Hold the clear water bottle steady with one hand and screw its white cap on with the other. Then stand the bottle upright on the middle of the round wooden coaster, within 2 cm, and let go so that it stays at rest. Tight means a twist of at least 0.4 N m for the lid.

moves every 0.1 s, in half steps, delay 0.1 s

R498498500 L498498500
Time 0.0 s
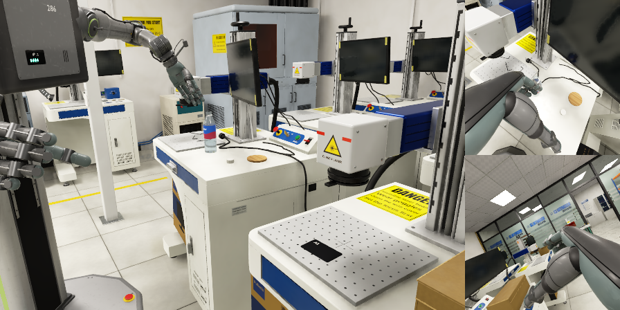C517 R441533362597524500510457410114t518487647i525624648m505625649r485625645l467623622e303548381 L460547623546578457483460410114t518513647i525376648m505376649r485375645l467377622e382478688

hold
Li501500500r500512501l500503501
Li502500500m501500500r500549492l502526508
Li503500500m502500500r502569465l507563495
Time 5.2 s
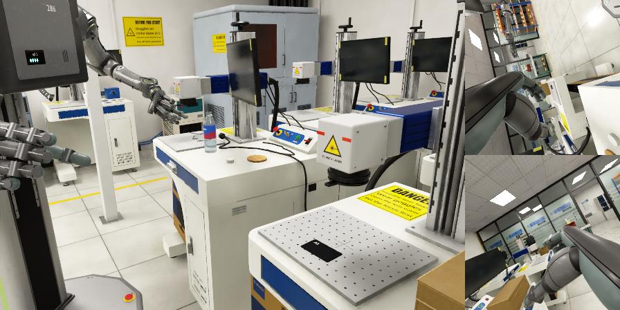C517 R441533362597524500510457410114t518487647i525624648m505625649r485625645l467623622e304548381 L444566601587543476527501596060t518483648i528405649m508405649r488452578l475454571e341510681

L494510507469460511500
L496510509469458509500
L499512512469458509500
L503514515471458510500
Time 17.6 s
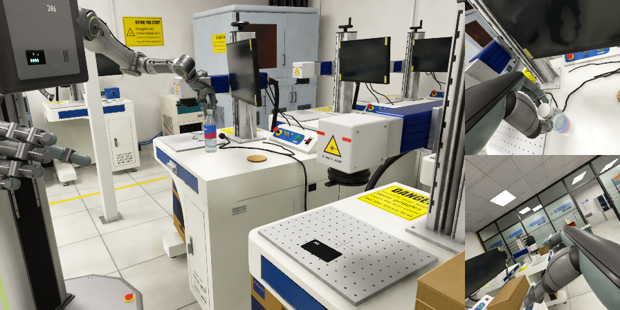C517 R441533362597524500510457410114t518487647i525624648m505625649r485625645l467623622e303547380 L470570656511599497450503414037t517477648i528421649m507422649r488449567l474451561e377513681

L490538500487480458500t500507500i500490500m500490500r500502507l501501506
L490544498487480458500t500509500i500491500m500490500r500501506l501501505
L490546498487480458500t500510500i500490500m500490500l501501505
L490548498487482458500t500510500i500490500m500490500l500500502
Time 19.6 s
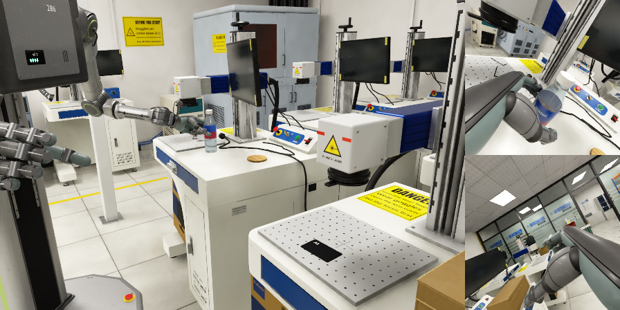C517 R441533362597524500510457410114t518487647i525624648m505625649r485625645l467623622e304548381 L469594655586550495494500400084t518495648i529394649m508394649r488452578l474454571e340554650

L499498504i500502500m500502500
L499498506t500496500i500505500m500505500
Li500505500m500505500
L499498504t500496500i500505500m500505500
Lt500496500i500505500m500505500
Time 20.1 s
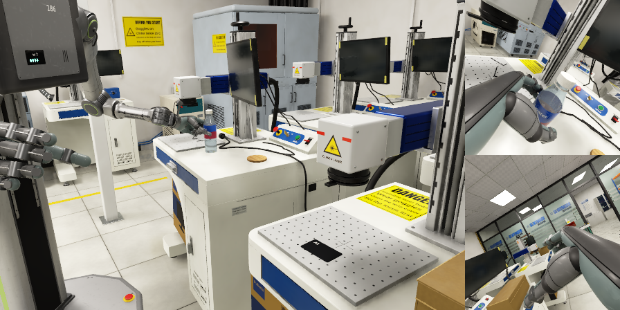C517 R441533362597524500510457410114t518487647i525624648m505625649r485625645l467623622e304548381 L469594655586550495494500400077t518492648i529398649m507398649r488452578l474454571e341554650

Lt500496500i500505500m500505500
Lt500496500i500505500m500505500
Lt500496500i500505500m500505500
Lt500496500i500505500m500505500
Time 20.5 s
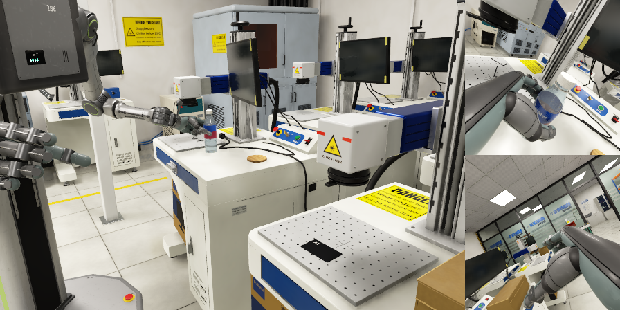C517 R441533362597524500510457410114t518487647i525624648m505625649r485625645l467623622e304548381 L469594655586550495494500400066t518488648i528404649m507404649r488452578l474454571e341554650

Lt500496500i500505500m500505500
Lt500496500i500505500m501500500
Lt500496500i500505500m500499500
Lt500501500i500501500
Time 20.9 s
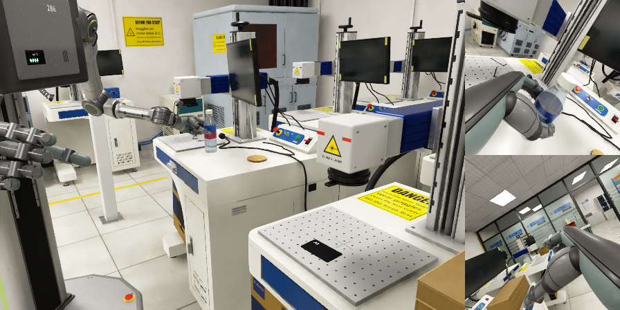C517 R441533362597524500510457410114t518487647i525624648m505625649r485625645l467623622e304548381 L469594655586550495494500400056t518484648i528411649m508408649r488452578l474454571e341554650

Rr500498500 Lt500497500i499502500m500503500r500500499l501500499
Ri501500500m501500500r500477500l501491504 Lt500496499r500500497l501499497
Ri503500500m502500500r501440483l504458506 Lt500495499m500503499r500500496
Rm502500500r503429448l508429483 Li500503499m500503499l500500497
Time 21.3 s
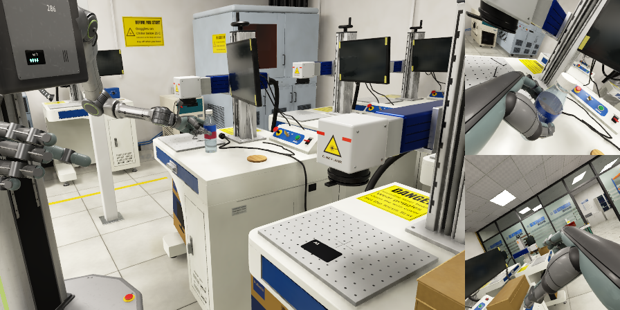C517 R441533362597524500510457410114t518487647i525624648m505625649r485617645l467620624e304548381 L469594655586550495494500400055t518483648i528411649m508409649r488452577l475453569e341554650

Rm502500500r503455439l507440452 Lr500499497l500499498
Rr501486461l503472446 Ll500499498
Rr501499488l500496470
Rr500500497l500501490
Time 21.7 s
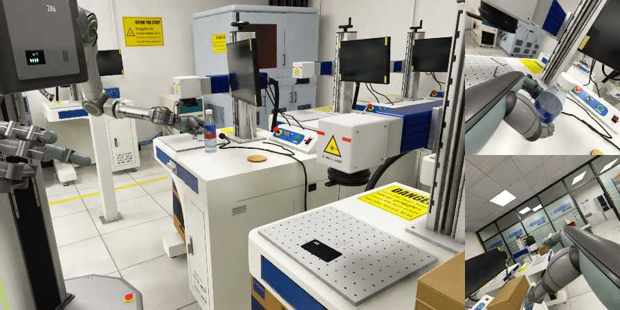C517 R441533362597524500510457410114t518487647i528624648m508625649r488547585l474545582e304548381 L469594655586550495494500400054t518482648i528412649m508410649r489451573l475452566e341554650

R500498502t500502501i500496501m500498500r500501495l501500496 L498496500t501491500i500505500m499505500
R506498512496494501500t500505501i500492501m500495500 L499480496t502478497i499510499m499510498
R515498524489486504500t500508501i500490500m500492500 L501464488500502500500t503467493i498516497m499516496r499499497l500500498
R528496539482476506500t500510501i500490500m500490500 L508448463500508500500i498516496m500516495l500499497
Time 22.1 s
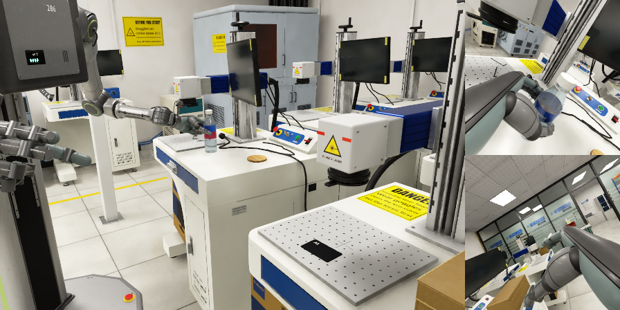C517 R442533362597524500511456411114t518489647i528619650m508622649r488548580l475546571e304548381 L469593655586550495494500400051t518481648i528413649m507411649r489451573l475452566e341554650

R540494552475470509500t500509500i500491500m500490500 L517440434500514500500t503467492i498518496m500518495r500499497
R548494560471464510500t500506500i500490500m500489500 L528448402500522500500r500499497l500499497
R551494565469462509500i500490500m500489500 L535460383500528498500
R551494565471460510500t500502499i500490500m500489500 L537474373500532498500
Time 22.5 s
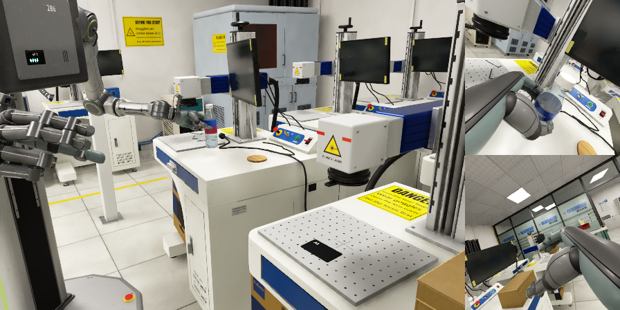C517 R447532368596528509523449417091t518501650i528608649m508611649r488548579l475546571e307549380 L471586649586550492490500400047t518478648i528415649m507413649r488450569l474451563e342554651

R549494564471462510500t500506500i500490500m500490500 L537482373500532498500i499516496m499515495r500499499
R544492559474464508500t500509500i500495500m500490500 L532488384498530500500
R539492554475468509500t500510500i500495500m500495500 L529490396498528500500
R537492547478472507500t500510500m500496500 L525492405498526500500
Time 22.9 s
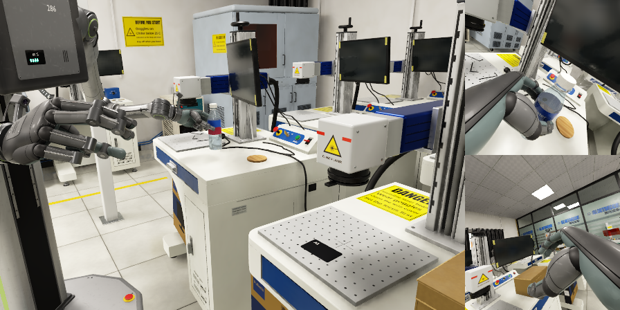C517 R455533379590536523542439433073t518505648i528594649m508597649r488548579l475546571e314549379 L477582628584550478474501403046t517478648i528415649m507413649r488449567l474450561e345562640

R533492546480474508500t500510500 L524494411500524500500
R533492544480474506500i500495499m500494499r500500498 L524494413500524500500
R531494544480474508500t500499500i501500500m500499500r500500499 L525494415500524498500
R533494544480474508500t499500500i500501500m500501500 L526494413498524498500
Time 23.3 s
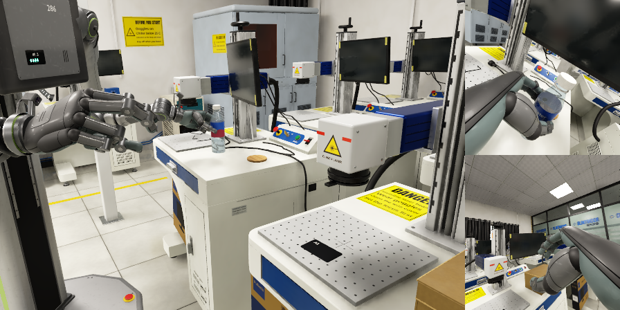C517 R462532388584544533555433450054t518519648i528590649m507590649r488548579l475546571e321550378 L482581610579550466460500408046t517478648i528415649m507413649r488449567l474450561e348568631

R536494549478472507500t500502499r500500501 L527494408498524500500
R539494554478470507500t500503500i500501500 L529494400500526500500
R544494559475466509500 L533494389500528500500
R549492566473462510500 L538492377500532500500
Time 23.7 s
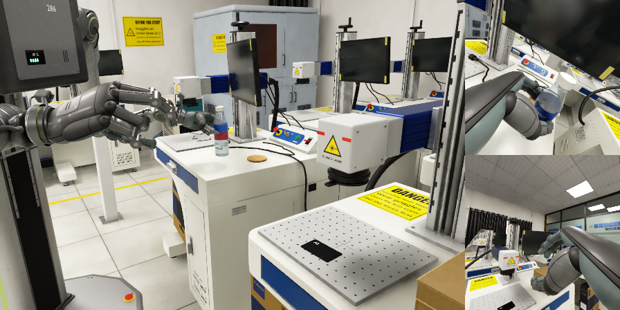C517 R468532395577551539564431466053t518520648i528591649m508591649r488548579l475546571e330550377 L486581595574550455448500414046t517478648i528415649m507413649r488449567l474450561e352573621

R554492571469460511500 L540492368500534500500
R555492576469458511500 L541490362500536500500
R556494578467458511500 L542490360498536500500
R556494578467456511500 L542490360498538500500
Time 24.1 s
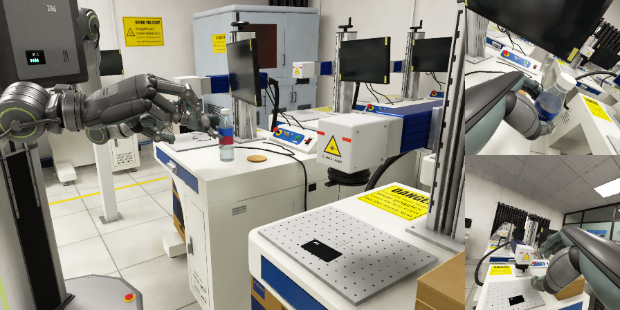C517 R476532405565562544572431491053t518520648i528591649m508591649r488548579l475546571e345551379 L492580574565550444434500424046t517478648i528415649m507413649r488449567l474450561e359578607

R556496578467456511500 L542490360498538500500
R556496578469458511500 L544490360500538500500
R556498580469458511500 L544490360500536500500
R556498578469460511500 L544492360500536500500
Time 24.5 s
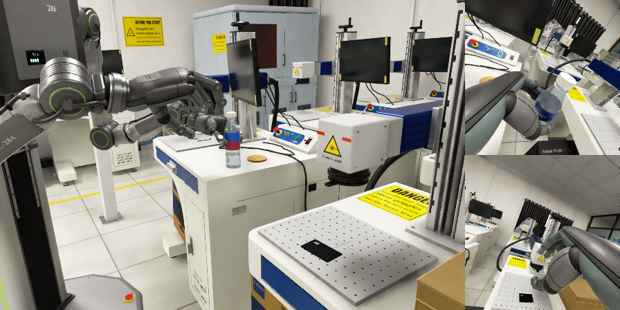C517 R484533416552572545575436516053t518520648i528591649m508591649r488548579l475546571e365550384 L497579554555550433422500437046t517478648i528415649m507413649r488449567l474450561e369580593

R556498578467460511500 L544492358498536500500
R556500578467460511500 L544492358498536500500
R556500578467460511500 L544490358500536500500
R558502581469460511500 L544490358500536500500
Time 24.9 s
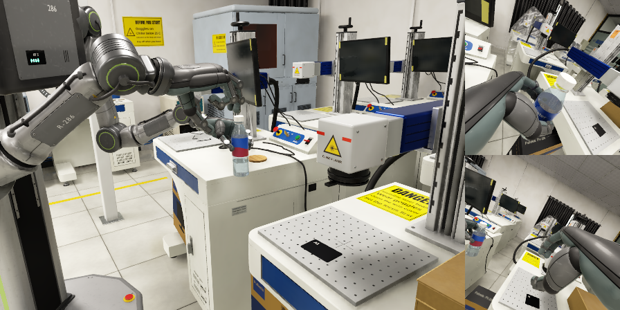C517 R494534429535584541571447546053t518520648i528591649m508591649r488548579l475546571e387547393 L505578527539550423411500455046t517478648i528415649m507413649r488449567l474450561e381579580

R558502581469460511500 L544490358500536500500
R556504580467460511500 L544490358500536500500
R556506580467460511500 L545490356500536500500
R556506580467460511500 L545490356500536500500
